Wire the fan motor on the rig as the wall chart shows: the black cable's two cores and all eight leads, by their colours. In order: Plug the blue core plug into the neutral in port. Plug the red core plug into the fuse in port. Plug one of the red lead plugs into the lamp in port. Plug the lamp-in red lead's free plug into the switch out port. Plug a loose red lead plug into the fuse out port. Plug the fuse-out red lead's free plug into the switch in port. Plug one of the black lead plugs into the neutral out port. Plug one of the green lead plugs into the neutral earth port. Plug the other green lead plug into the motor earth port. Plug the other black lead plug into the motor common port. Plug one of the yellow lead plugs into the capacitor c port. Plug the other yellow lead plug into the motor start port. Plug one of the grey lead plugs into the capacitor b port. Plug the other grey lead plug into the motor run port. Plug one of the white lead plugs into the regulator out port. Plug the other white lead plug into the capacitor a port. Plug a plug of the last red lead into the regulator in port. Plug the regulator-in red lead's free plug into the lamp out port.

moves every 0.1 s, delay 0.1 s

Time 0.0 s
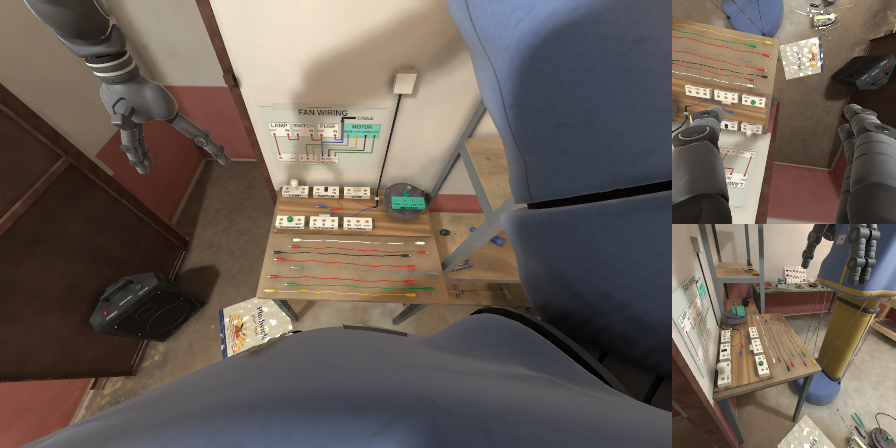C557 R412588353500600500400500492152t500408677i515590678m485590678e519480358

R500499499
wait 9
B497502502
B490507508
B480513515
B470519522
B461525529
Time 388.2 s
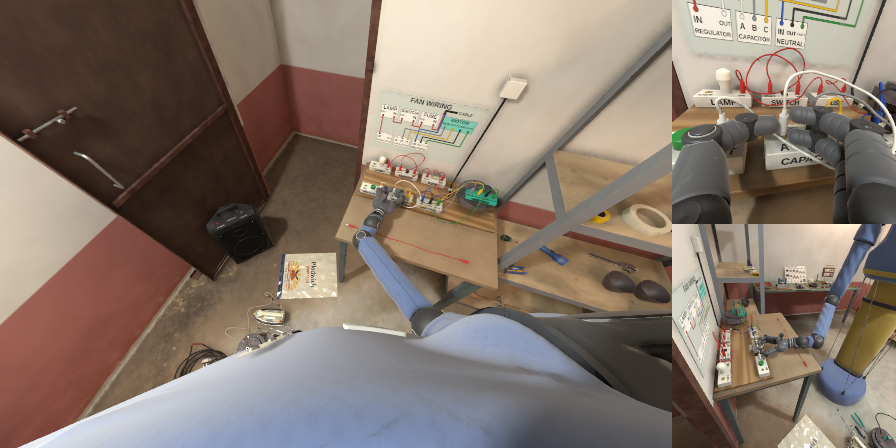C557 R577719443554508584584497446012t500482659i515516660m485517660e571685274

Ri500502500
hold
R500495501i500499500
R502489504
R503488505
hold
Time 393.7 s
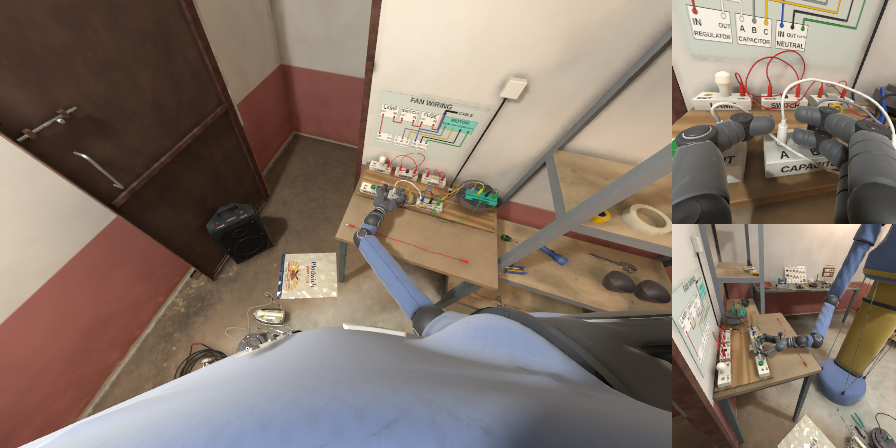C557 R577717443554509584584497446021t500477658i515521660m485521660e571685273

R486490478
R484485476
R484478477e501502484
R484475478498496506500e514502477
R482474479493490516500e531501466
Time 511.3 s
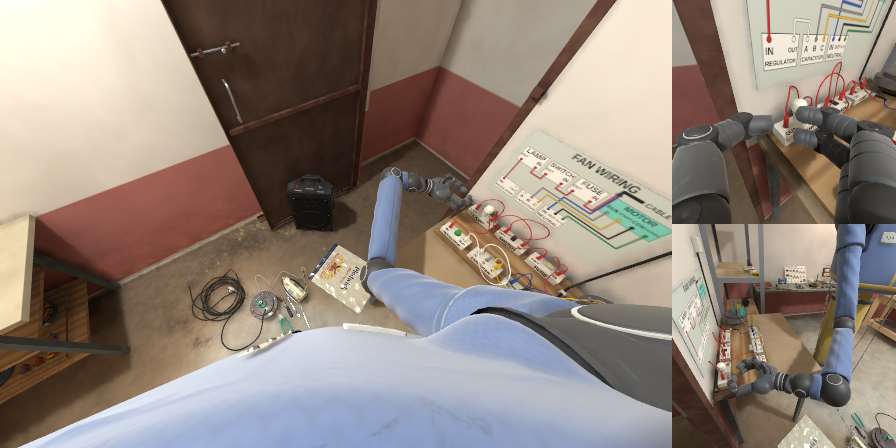C557 R643686406596528499499502400023t500477659i515523660m485523660e531672302

R487474497498474509500e519527444
R490478498497472507500e526526443
R491479499497472505500e524521448
R493481498498475504500e523516456
R494484498498479503500e522511465
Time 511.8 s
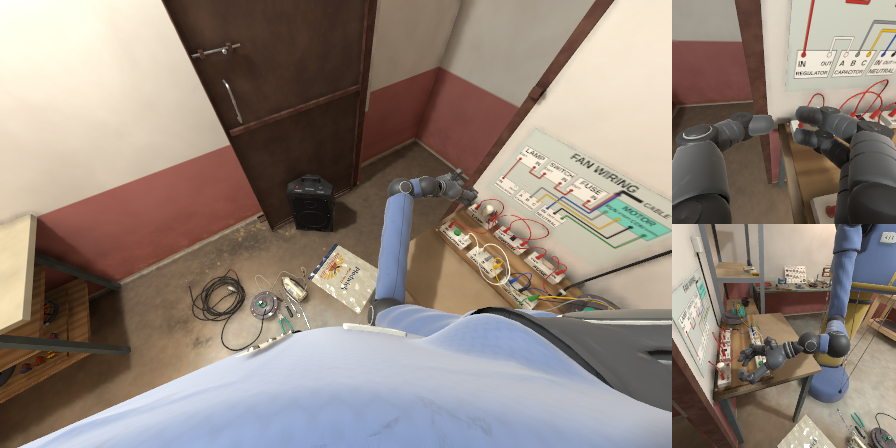C557 R637675407582541540544500410023t500477659i515523660m485523660e539684276

R496486499499487501500e516506480
R497487499500494500500
R498492500
R499496500
hold
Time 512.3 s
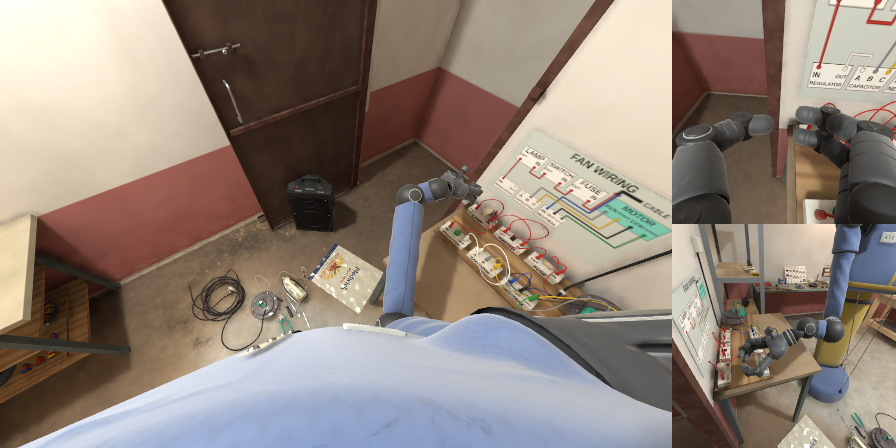C557 R635670408576542549554500416023t500477659i515523660m485523660e543685271

hold
hold
hold
hold
hold
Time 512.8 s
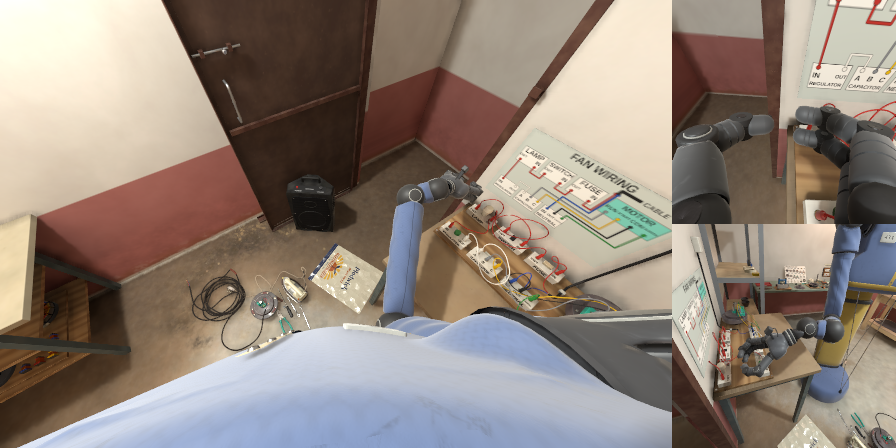C557 R636670408576542549554500416023t500477659i515523660m485523660e543686271

hold
hold
hold
hold
hold
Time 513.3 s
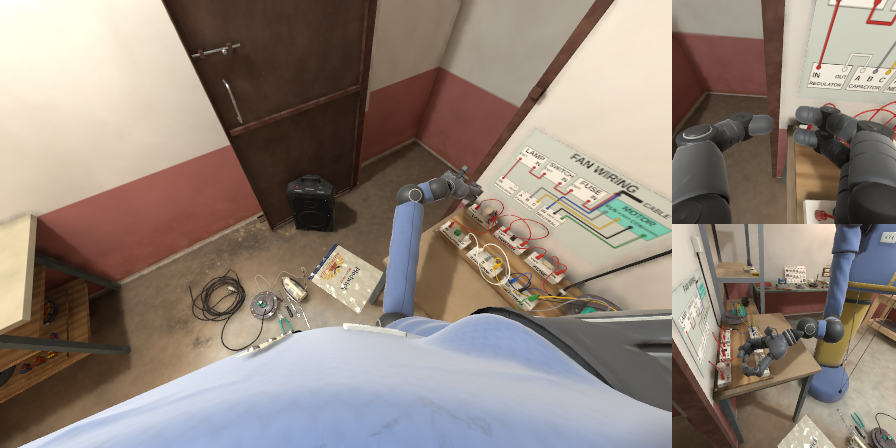C557 R636670408576542549554500416023t500477659i515523660m485523660e543686271

done
